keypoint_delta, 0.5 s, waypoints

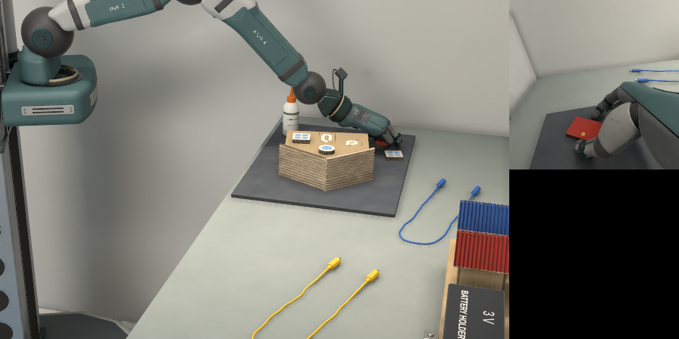R 320 739 1876, 48 72 50, 72 0 -69, 28, tips 15 17 125, 15 77 125, 6 43 74. Base. Camera 762, 0 40 92, 100 -1 0

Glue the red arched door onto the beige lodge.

R500501500505499494493499506t499506500i500494500m500500499 B501500500
